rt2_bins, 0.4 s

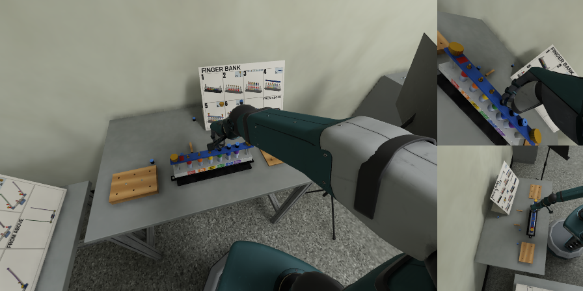R 377 351 955, 0 0 -100, 69 72 0, 0, tips 16 42 122, 23 48 123, 6 58 125. Base. Head 22 50. Camera 11 202 1428, 59 24 -77, 38 -93 0

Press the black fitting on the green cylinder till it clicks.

0 128 127 126 128 128 128 255 128 127 128 128 128 128 128 128 128 128 128 128 128 128
